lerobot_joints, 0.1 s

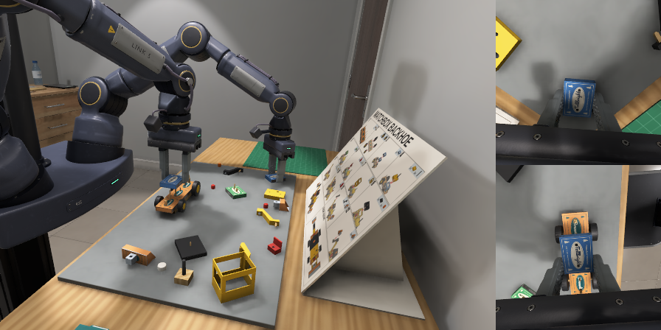R joints -5 42 35 104 -45 62 -26, 400 -16 88, -1 0 -100, -100 -2 1, 40. L joints -1 56 -7 63 -17 61 42, 616 239 23, 0 0 -100, -60 80 0, 40. Torso joints 463. Base. Camera 686 -622 369, -17 92 -35, 98 21 7
{"right_j1.pos": -5.2, "right_j2.pos": 41.9, "right_j3.pos": 35.4, "right_j4.pos": 104.5, "right_j5.pos": -44.6, "right_j6.pos": 62.4, "right_j7.pos": -25.9, "right_grip.pos": 36, "left_j1.pos": -1.0, "left_j2.pos": 55.6, "left_j3.pos": -6.7, "left_j4.pos": 62.9, "left_j5.pos": -16.7, "left_j6.pos": 61.4, "left_j7.pos": 42.0, "left_grip.pos": 36, "t1.pos": 463.4, "forward.pos": 0.0, "left.pos": 0.0, "turn_left.pos": 0.0}

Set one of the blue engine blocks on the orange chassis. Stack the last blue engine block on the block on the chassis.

{"right_j1.pos": -5.6, "right_j2.pos": 42.2, "right_j3.pos": 34.8, "right_j4.pos": 104.6, "right_j5.pos": -45.1, "right_j6.pos": 62.1, "right_j7.pos": -25.0, "right_grip.pos": 33, "left_j1.pos": -1.0, "left_j2.pos": 55.6, "left_j3.pos": -6.7, "left_j4.pos": 62.9, "left_j5.pos": -16.7, "left_j6.pos": 61.4, "left_j7.pos": 42.0, "left_grip.pos": 34, "t1.pos": 463.4, "forward.pos": 0.0, "left.pos": 0.0, "turn_left.pos": 0.0}
